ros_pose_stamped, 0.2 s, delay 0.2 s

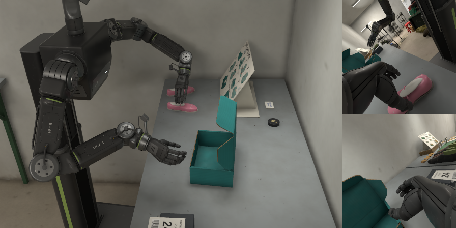R 476 -219 177, 77 50 -40, 55 -84 0, 38, tips 13 14 104, 18 65 106, 3 65 106, -10 65 102, -23 67 92. L 367 341 61, 0 -12 -99, 6 99 -12, 66, tips 12 0 105, 18 -78 106, 3 -79 105, -11 -79 102, -23 -80 90. Base. Camera 685 -1255 990, -19 83 -53, 98 19 -5
right_pose: {position: {x: 0.4761, y: -0.2187, z: 0.1771}, orientation: {x: -0.802, y: -0.238, z: -0.525, w: 0.157}}
right_gripper: {position: 0.0377}
right_thumb: {thumb_x: 0.0126, thumb_y: 0.0143, thumb_z: 0.1041}
right_index: {index_x: 0.0178, index_y: 0.0647, index_z: 0.1056}
right_middle: {middle_x: 0.0028, middle_y: 0.0645, middle_z: 0.1058}
right_ring: {ring_x: -0.0102, ring_y: 0.0651, ring_z: 0.1024}
right_little: {little_x: -0.0234, little_y: 0.0667, little_z: 0.0920}
left_pose: {position: {x: 0.3672, y: 0.3405, z: 0.0608}, orientation: {x: 0.029, y: 0.998, z: -0.061, w: 0.001}}
left_gripper: {position: 0.0657}
left_thumb: {thumb_x: 0.0124, thumb_y: -0.0001, thumb_z: 0.1048}
left_index: {index_x: 0.0177, index_y: -0.0782, index_z: 0.1056}
left_middle: {middle_x: 0.0031, middle_y: -0.0785, middle_z: 0.1055}
left_ring: {ring_x: -0.0107, ring_y: -0.0789, ring_z: 0.1020}
left_little: {little_x: -0.0234, little_y: -0.0797, little_z: 0.0900}
base: {forward: 0.0000, left: 0.0000, turn_left: 0.000}

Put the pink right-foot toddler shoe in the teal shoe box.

right_pose: {position: {x: 0.4763, y: -0.2186, z: 0.1769}, orientation: {x: -0.802, y: -0.238, z: -0.525, w: 0.157}}
right_gripper: {position: 0.0379}
right_thumb: {thumb_x: 0.0125, thumb_y: 0.0141, thumb_z: 0.1041}
right_index: {index_x: 0.0178, index_y: 0.0646, index_z: 0.1057}
right_ring: {ring_x: -0.0105, ring_y: 0.0657, ring_z: 0.1025}
right_little: {little_x: -0.0226, little_y: 0.0672, little_z: 0.0919}
left_pose: {position: {x: 0.3662, y: 0.3412, z: 0.0180}, orientation: {x: 0.033, y: 0.998, z: -0.061, w: 0.000}}
left_gripper: {position: 0.0530}
left_thumb: {thumb_x: 0.0126, thumb_y: -0.0060, thumb_z: 0.1048}
left_index: {index_x: 0.0177, index_y: -0.0714, index_z: 0.1056}
left_middle: {middle_x: 0.0031, middle_y: -0.0696, middle_z: 0.1055}
left_ring: {ring_x: -0.0107, ring_y: -0.0699, ring_z: 0.1019}
left_little: {little_x: -0.0234, little_y: -0.0707, little_z: 0.0918}
